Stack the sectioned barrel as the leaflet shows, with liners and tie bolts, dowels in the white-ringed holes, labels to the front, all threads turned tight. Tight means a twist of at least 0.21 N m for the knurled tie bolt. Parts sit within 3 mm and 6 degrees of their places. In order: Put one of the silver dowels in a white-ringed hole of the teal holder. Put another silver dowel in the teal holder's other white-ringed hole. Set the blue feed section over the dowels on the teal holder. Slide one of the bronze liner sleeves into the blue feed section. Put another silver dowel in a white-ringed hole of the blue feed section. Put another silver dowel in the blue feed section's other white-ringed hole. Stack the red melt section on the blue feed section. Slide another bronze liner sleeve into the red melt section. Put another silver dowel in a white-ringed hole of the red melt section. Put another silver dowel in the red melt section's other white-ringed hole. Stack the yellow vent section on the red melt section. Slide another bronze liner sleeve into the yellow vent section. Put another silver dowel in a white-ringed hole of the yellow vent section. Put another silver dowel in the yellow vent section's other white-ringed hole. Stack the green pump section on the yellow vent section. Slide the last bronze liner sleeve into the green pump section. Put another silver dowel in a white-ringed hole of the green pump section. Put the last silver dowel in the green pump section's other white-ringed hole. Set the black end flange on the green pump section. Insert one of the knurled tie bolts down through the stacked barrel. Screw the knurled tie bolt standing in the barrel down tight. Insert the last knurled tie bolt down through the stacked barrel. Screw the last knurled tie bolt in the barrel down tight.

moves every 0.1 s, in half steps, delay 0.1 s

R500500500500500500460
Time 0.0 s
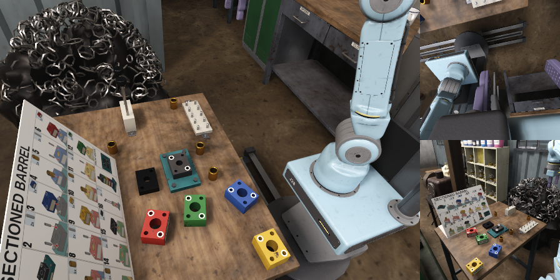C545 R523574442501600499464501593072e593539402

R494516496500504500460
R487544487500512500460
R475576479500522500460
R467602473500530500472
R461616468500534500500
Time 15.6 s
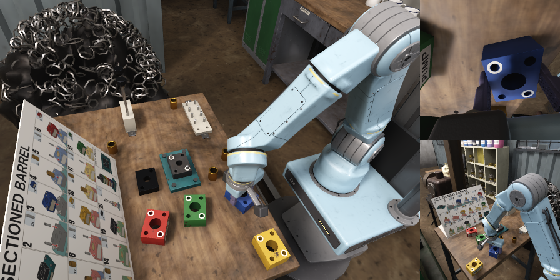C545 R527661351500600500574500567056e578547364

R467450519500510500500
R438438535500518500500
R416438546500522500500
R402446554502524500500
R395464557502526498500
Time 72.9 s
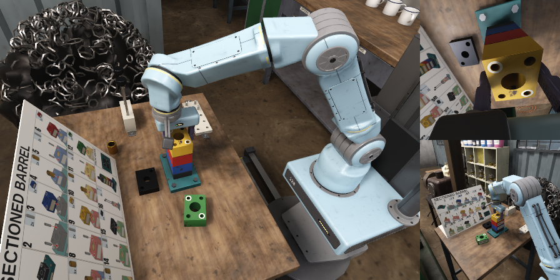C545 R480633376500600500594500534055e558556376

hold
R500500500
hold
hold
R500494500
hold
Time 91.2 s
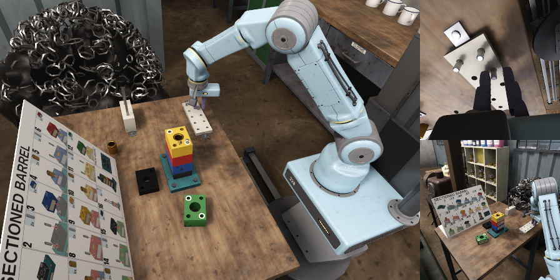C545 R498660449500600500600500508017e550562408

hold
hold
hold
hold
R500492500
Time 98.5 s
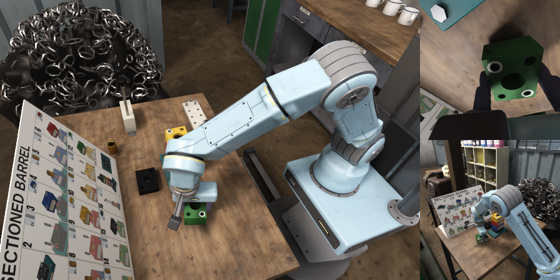C545 R493657343499600500600501505056e560561356

R489396530500488498500
R486388535500486498500
R486384539500484500500
R486384543500484500500
R480394555500484498500
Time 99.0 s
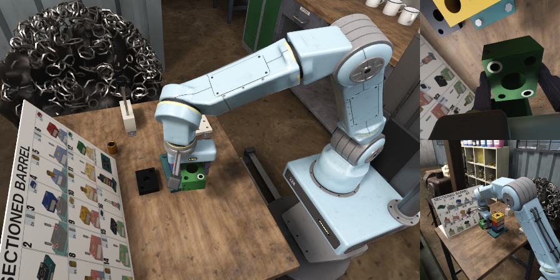C545 R490627353499600500598501520055e567552366

R473414569500484498500
R468446587502484500500
R468484591502484500500
R473512573
R484524541500496498500
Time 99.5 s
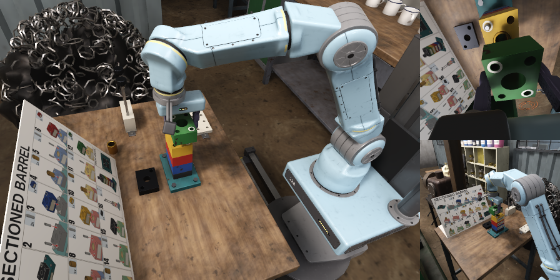C545 R482616373499600500595501533055e564552374

R495514514
hold
hold
hold
R502496500
R500496498500498498500
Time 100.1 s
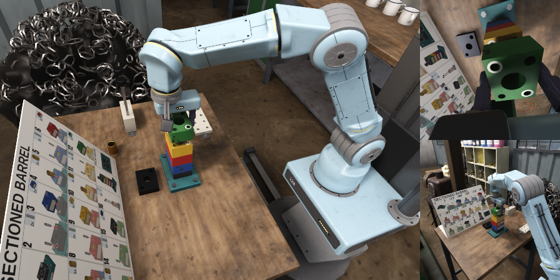C545 R481619376500600500594500533055e561554376

R498498498500496498500
R498502498
R502506500
R502506500
R502504500
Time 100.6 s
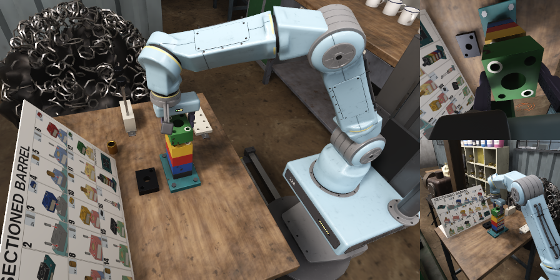C545 R480622376500600500594500535055e561554376

R502504500
R502506500
R502506500
R502506500
R502502500
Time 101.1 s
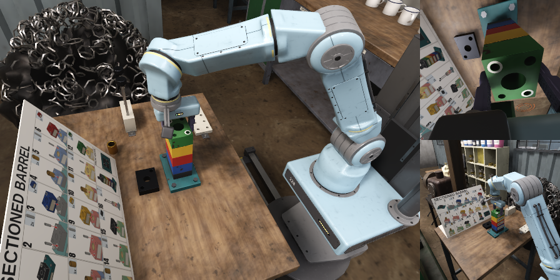C545 R480624376500600499594500535055e560554376

hold
hold
R500494500
R500488500
R498486500
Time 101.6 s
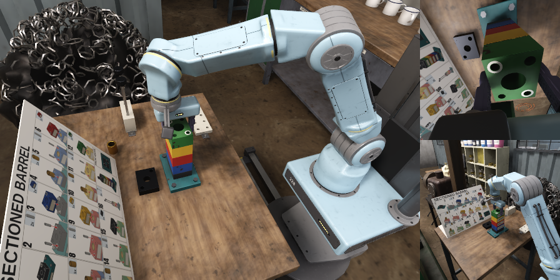C545 R480624376500600500594500535055e560555376

R498490500502502498500
R498500500
R500504498
R500502500
R500502500
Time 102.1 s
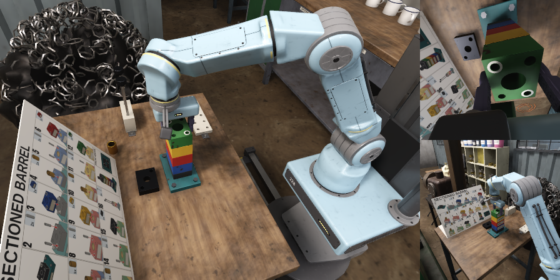C545 R480624376501600500594499534055e559555375

R500500500500500500500
hold
hold
R500494500
hold
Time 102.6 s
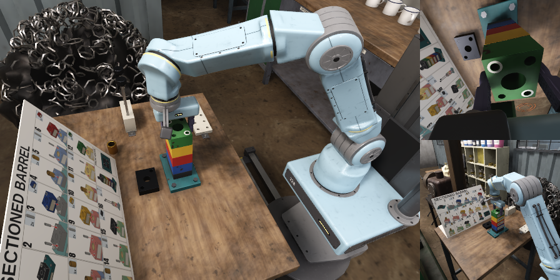C545 R480624376500600500594500534055e559555376

hold
R500494500500500498500
hold
hold
hold
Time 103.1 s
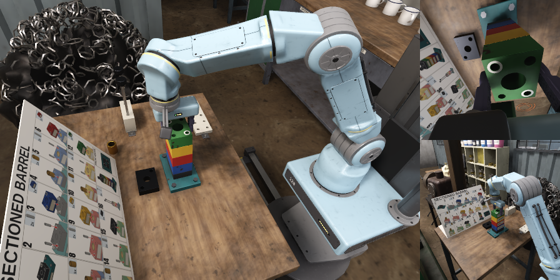C545 R480624376501600500594499534055e559555376

hold
R500500500500500502510
R500500500500500502507
hold
hold
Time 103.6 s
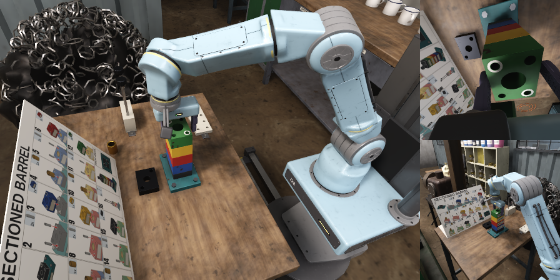C545 R480624376500600500594500534063e560555376

hold
R496504498
R494506498
R496506498
hold
hold
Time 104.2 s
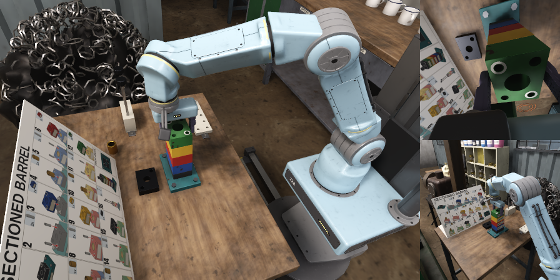C545 R479625375500600500594500534063e559556375

hold
R500496500
R500486500e500486500
R500472500e500470500
R500460500e500460500
R500450500e502456500
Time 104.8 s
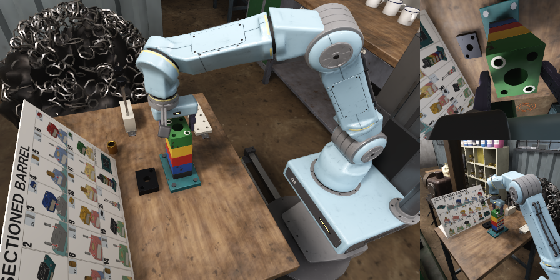C545 R479622375500600500594500534063e559552375

R500448500e502456500
R500452500e502458500
R500458500e500460500
R500462500e500460500
R500464500e500460500
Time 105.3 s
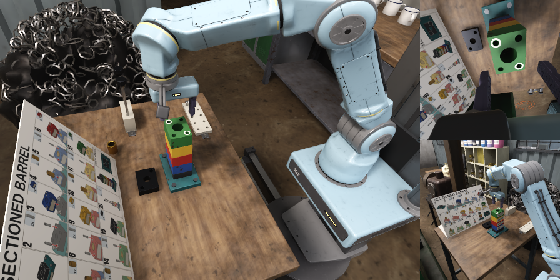C545 R479608375500600500594500534063e559539375

R500458500e500458500
R500458500e500460500
R498460500e500460500
R500462500e500460500
R500460500e500458500
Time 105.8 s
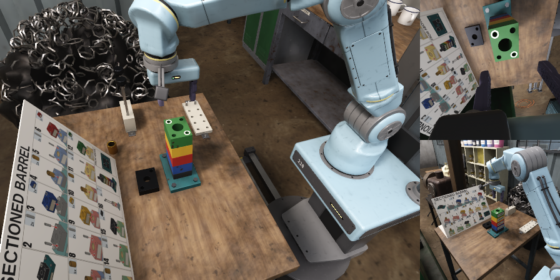C545 R479598375500600500594500534063e559530375

R500462500e500458500
R500474500e498462500
R500488500e498480500
hold
R500500500
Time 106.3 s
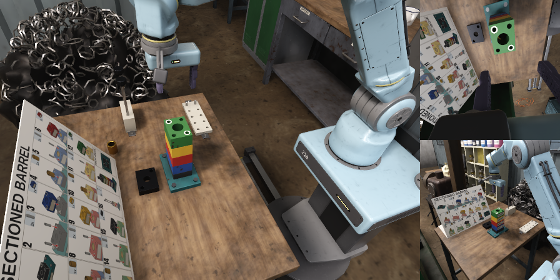C545 R479590375500600500594500534063e559520375

hold
hold
hold
B500496500
B500487500
B500474500
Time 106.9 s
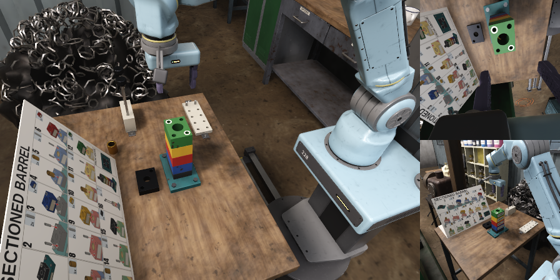C545 R479590375500600500594500534063e559520376

B500462500
B500452501
B499446501
B499441501
B500439501
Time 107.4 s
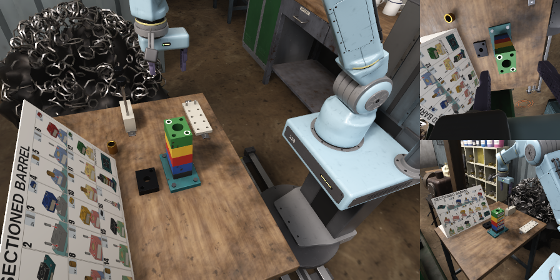C545 R472590395500600500594500534063e551520396

B500439501
B499442500
B499447500
B500456501
B500465501
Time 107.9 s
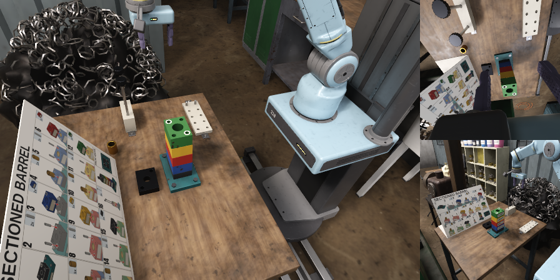C545 R460590428500600500594500535063e538520430

B500476500
B500487500
hold
hold
hold
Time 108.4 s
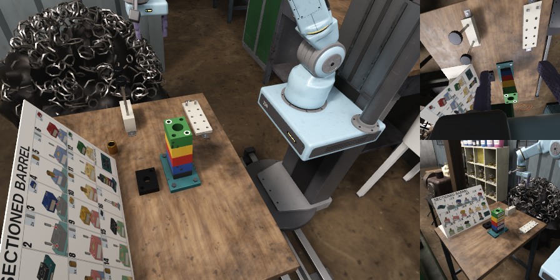C545 R456590436500600500594500535063e536520437

hold
R498502498500498500476
R491514484500492500500
R480528465500482500500
R469544441500472500500
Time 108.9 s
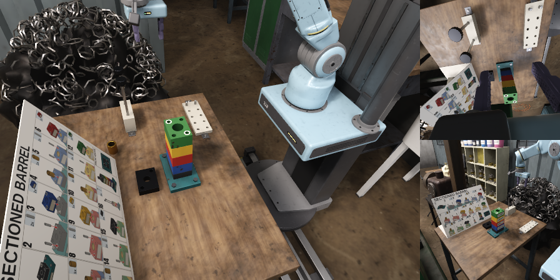C545 R455592433500600500592500539049e535521436

R459558426500464500500
R456564420500460500500
R454566418500458500500
R454564418500458502500
R454568414500458502500
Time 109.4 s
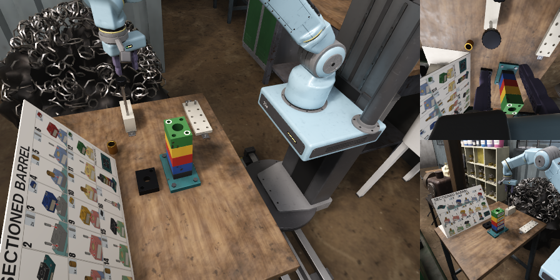C545 R442610411500600500570500572039e520538426

R454570416500458500500
R455574422500462500500
R467586440500470502500
R478602457500478502500
R487608479
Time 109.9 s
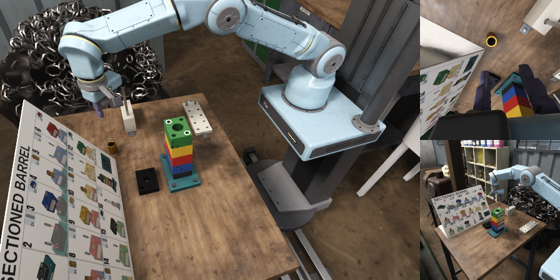C545 R432633392500600500544499590039e508563417

R494606494
R500586500
R500558502498500500500
R500528502
hold
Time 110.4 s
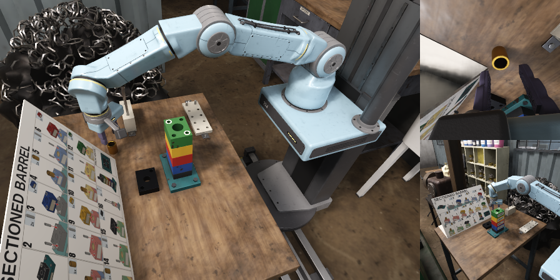C545 R432652392500600500543500590039e504572416

hold
hold
hold
R500514500
R502526500
R502528502
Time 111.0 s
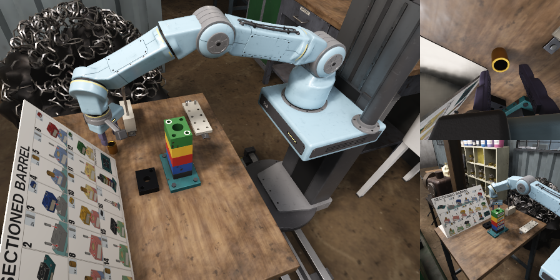C545 R432654392500600500543500590039e504574416

R504518504502500500461
R502510504
hold
hold
hold
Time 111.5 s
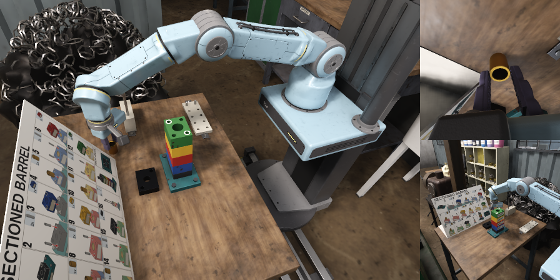C545 R432658392500600500543499590027e504575416

hold
R500498500
R500486500
R502470498
R514446495
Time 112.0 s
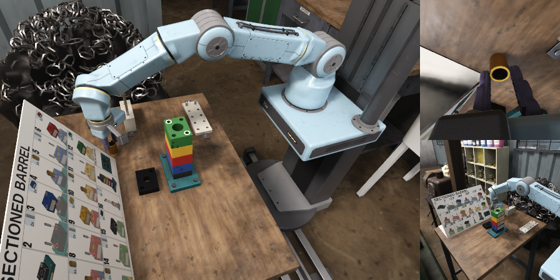C545 R432656392500600500543500590027e504573416

R528426491
R549412486
R563410481
R569410477
R571408477
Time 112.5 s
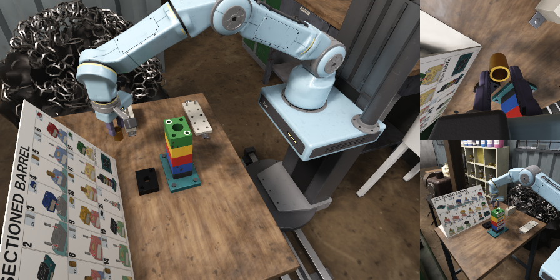C545 R444635388500600500543500590027e516549415

R573408475
R575410475
R579422475
R587432472
R596456468
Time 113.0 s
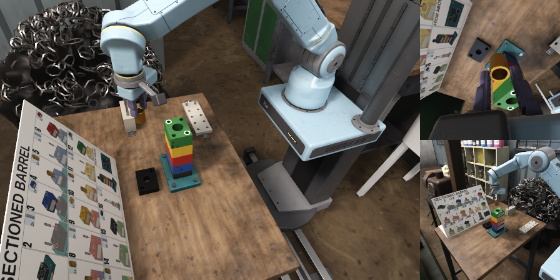C545 R462613383500600500543500590027e532532415

R596482468
R577502475
R553510482
R526510491
hold
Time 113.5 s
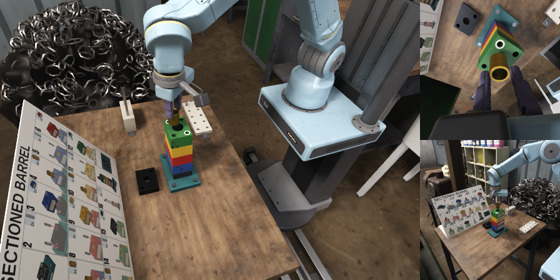C545 R484608376500600501543500590027e546521414

R500498500498500500500
hold
R500500500
hold
R502504500
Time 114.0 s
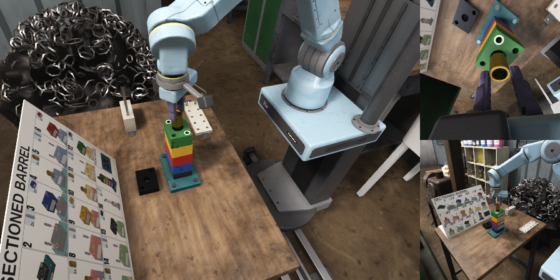C545 R485609375500600500543500590027e547521414

R502506502
R502510500
R500510500
R500510500
R500510500
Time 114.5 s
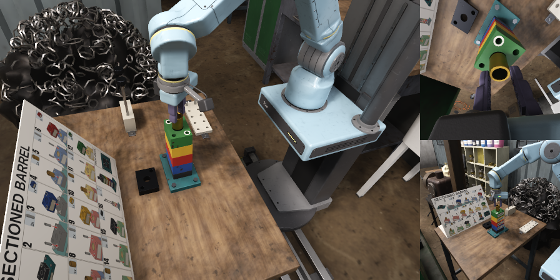C545 R485611375500600500543500590027e546521414

R502512500
R500512500
R500510500
R500510500
R500512500
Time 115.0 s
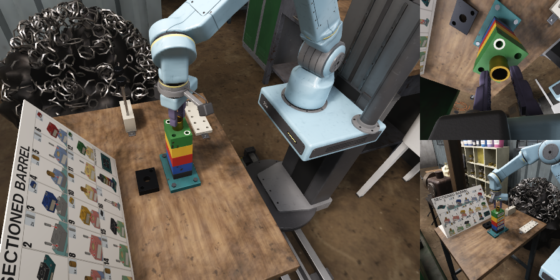C545 R485614375500600500543500590027e546522413

R500512500
R500510500
R500510500
R500510500
R500510500
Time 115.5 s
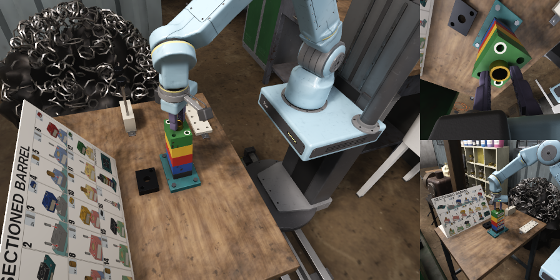C545 R485617375500600500543500590027e544523412

R500510502
hold
hold
R500500500500500500510
R500500500500500500506
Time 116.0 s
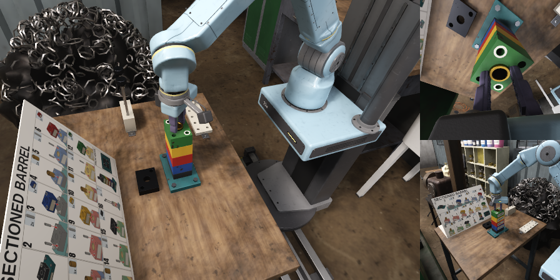C545 R485619376500600500543500590027e544524412

hold
hold
hold
R500490498
R498478498
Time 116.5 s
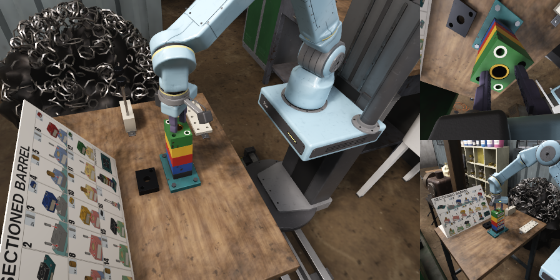C545 R485619376500600500543500590033e544524412

R499474526
R501478568
R501496604
R501518622500500500485
R503542622
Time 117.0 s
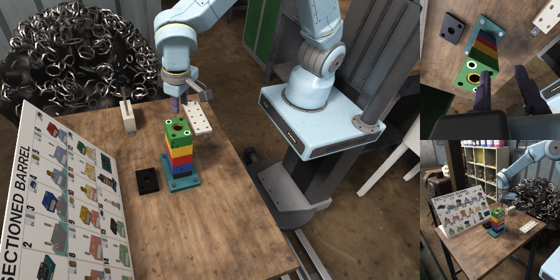C545 R486615392500600499543501590033e546519420

R503560616
R501570612502500500500
R501572608
R503572608
R503574612
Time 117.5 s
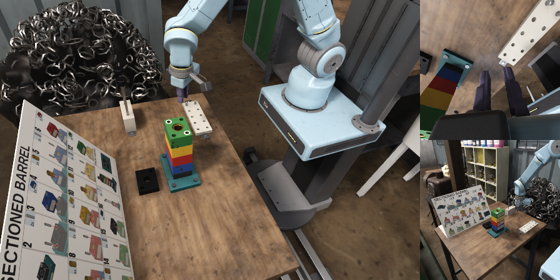C545 R486635426500600500543500590018e537520434

R501572608
R503572606
R502562586
R501550558
R501532530
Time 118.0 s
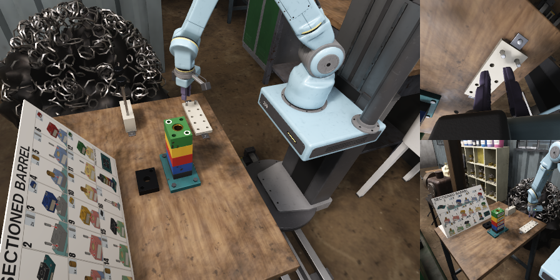C545 R487652451500600500543500590018e524528449

R499512512
R500500502
hold
R500500500
R502508502
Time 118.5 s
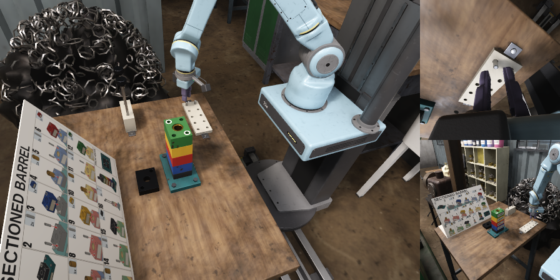C545 R487654452500600500543500590018e523529449

R506520502
R506526504
R504528504500500500482
R502520502
hold
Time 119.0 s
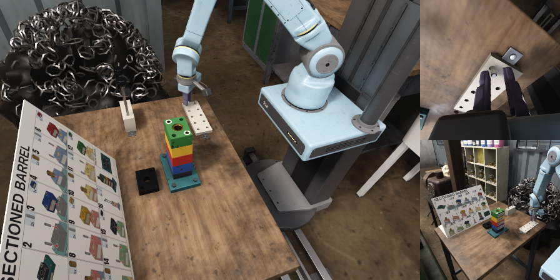C545 R488660453500600500543500590018e520533450

hold
R500500500
hold
hold
hold
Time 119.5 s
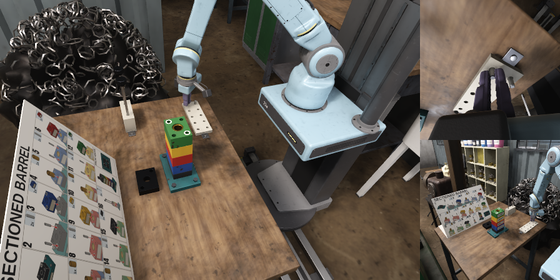C545 R488660453500600500543500590007e519533451

hold
R500488500
R500474500
R501454482500506500500
R502440456500514500500e543460468
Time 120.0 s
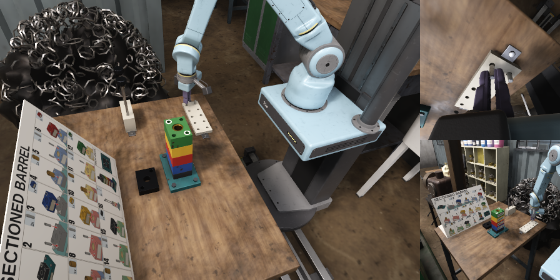C545 R488654452500600500545500590006e523529449

R503428430500522500500
R506424414500526500500
R504420406500528500500
R506420406500528500500
R506420406498530498500
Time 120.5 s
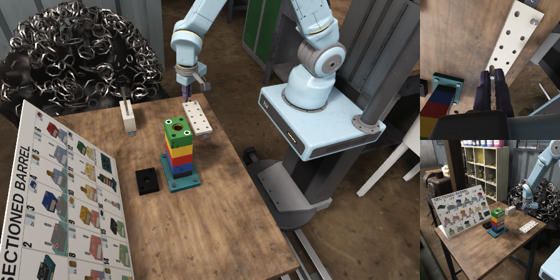C545 R489633429499600501565500576006e540518433

R506422406498528498500
R504424404500528500500
R504428400500530500500
R505446394500530500500
R505464386500530500500
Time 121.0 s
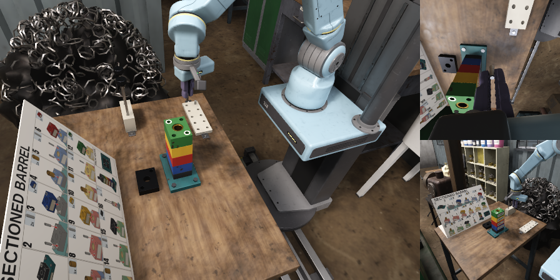C545 R491615406500600500582500557006e552514425

R507482380500528500500
R507496382498526500500
R506508404498522500500
R503514430498516500500
R502512462498508500500
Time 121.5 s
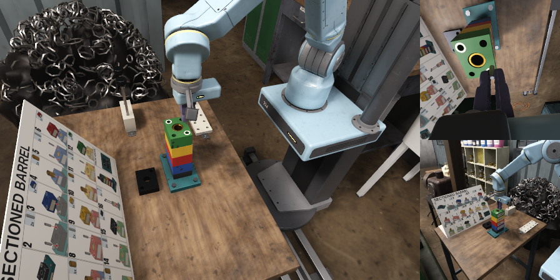C545 R492613377500600501593499536006e554519410

hold
hold
hold
hold
hold
R498504502
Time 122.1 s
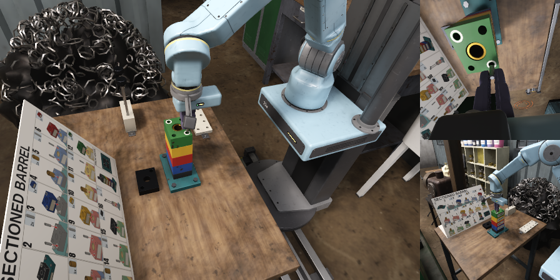C545 R493614374500600500594500534006e554521407

R498510502
R500512500
R502512500
R502512500
R500512500
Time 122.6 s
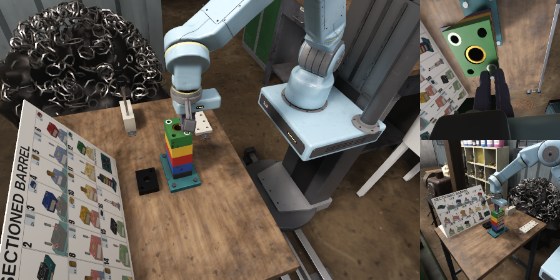C545 R493616374500600500594500534006e553521406

R500512500
R500510500
hold
hold
R500500500502500500510
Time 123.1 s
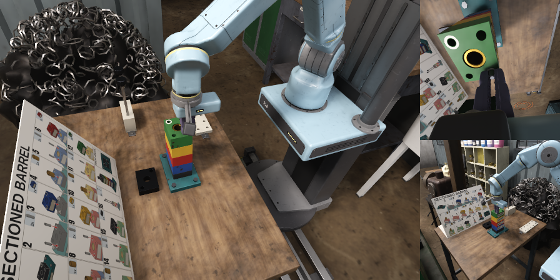C545 R492619374500600500594500534006e553522406

R500500500502500500507
R500500500
hold
R500498500
R498482500
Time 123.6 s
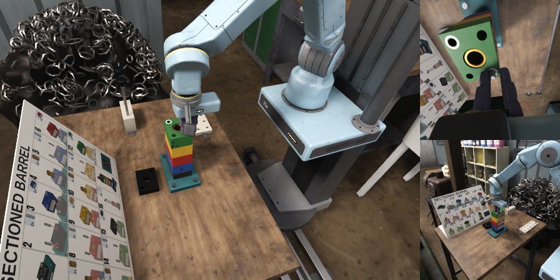C545 R492619374500600501594500534013e553522405

R496466504
R496468534
R499484568500500500504
R502508592
R505532602
